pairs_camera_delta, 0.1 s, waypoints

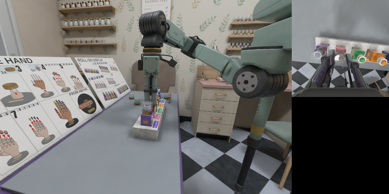R 19 2 486, -1 96 28, 10 -27 96, 32. Base. Camera 263, 1 -96 -28

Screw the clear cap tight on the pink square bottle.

position x=+0 y=+0 z=+1 rotation rx=-0.6 ry=+46.0 rz=+13.4 grip=-31 | base forward=+0 left=+0 turn_left=+0.0
